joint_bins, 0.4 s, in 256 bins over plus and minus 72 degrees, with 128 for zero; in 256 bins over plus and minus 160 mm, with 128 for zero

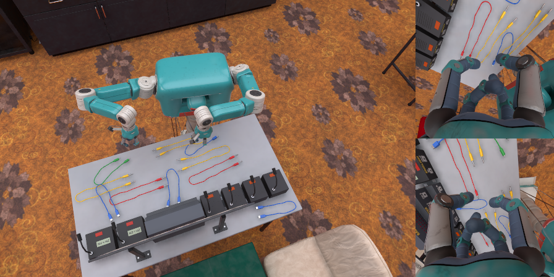R joints 91 91 -58 120 -69 106 103, 354 -365 358, 9 -11 -99, -63 77 -14, 1, tips 0 -32 123, 18 0 123, 0 -17 79, -18 0 123. L joints 114 26 -67 73 -68 104 -14, 419 -6 397, 0 0 -100, 0 -100 0, 1, tips 0 31 123, 19 0 123, 0 17 79, -19 0 123. Torso joints 498. Base. Camera 1071 -109 1659, -46 9 -88, 16 99 1

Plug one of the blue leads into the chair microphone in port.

118 141 135 140 121 110 70 2 128 128 128 128 128 128 128 128 128 128 128 128 128 128 128 128 128 128 128 2 128 128 128 128 128 128 128 128 128 128 128 128 128 128 128 128
